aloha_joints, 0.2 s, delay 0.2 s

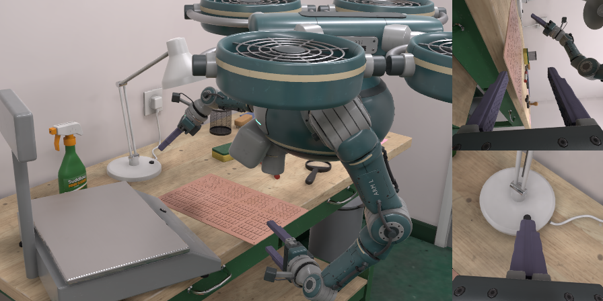R joints 0 50 24 54 -108 47 -43, 345 -580 930, 66 -14 -73, -19 -98 2, 0. L joints -36 -2 -12 72 107 -68 122, 79 -77 890, 31 -95 0, 0 0 100, 60. Torso joints 668. Camera 322 1207 1648, -9 -92 -38, -100 9 3
[-0.623, -0.039, -0.205, 1.260, 1.865, -1.185, 2.134, 0.75, -0.005, 0.877, 0.412, 0.949, -1.881, 0.823, -0.748, 0.00, 0.668]

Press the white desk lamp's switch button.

[-0.657, -0.031, -0.214, 1.335, 1.854, -1.167, 2.173, 0.75, -0.029, 0.888, 0.429, 0.993, -1.895, 0.841, -0.707, 0.00, 0.637]
